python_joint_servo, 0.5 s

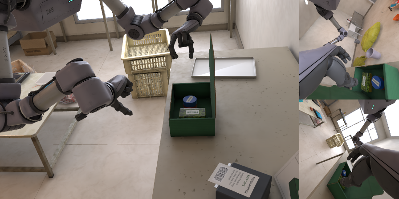R joints 9 29 116 96 -101 -92, 400 -184 1015, 24 50 -83, -55 78 31, 61, tips 15 9 124, 24 84 125, 5 85 125, -11 40 66, -27 38 60. L joints 21 18 102 88 -111 -96, 464 169 1015, 22 -51 -83, 59 75 -30, 61, tips 15 -9 125, 24 -85 125, 5 -85 125, -11 -40 67, -27 -38 60. Torso joints 532. Base. Camera 838 -819 1512, -41 73 -54, 90 41 -13
right.servo_j([0.152, 0.501, 2.029, 1.683, -1.754, -1.602])
right.gripper.move(0.061)
right.move_thumb(0.015, 0.009, 0.124)
right.move_index(0.024, 0.084, 0.125)
right.move_middle(0.005, 0.085, 0.125)
right.move_ring(-0.011, 0.040, 0.066)
right.move_little(-0.027, 0.038, 0.060)
left.servo_j([0.367, 0.318, 1.782, 1.544, -1.930, -1.670])
left.gripper.move(0.061)
left.move_thumb(0.015, -0.009, 0.125)
left.move_index(0.024, -0.085, 0.125)
left.move_middle(0.005, -0.085, 0.125)
left.move_ring(-0.011, -0.040, 0.067)
left.move_little(-0.027, -0.038, 0.060)
torso.move(0.532)
base.move(0.000, 0.000, 0.000)

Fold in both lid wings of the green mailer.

right.servo_j([0.152, 0.503, 2.029, 1.685, -1.752, -1.602])
right.move_index(0.024, 0.085, 0.125)
left.servo_j([0.368, 0.316, 1.781, 1.542, -1.932, -1.670])
left.move_middle(0.005, -0.085, 0.126)
base.move(0.078, -0.049, 0.255)
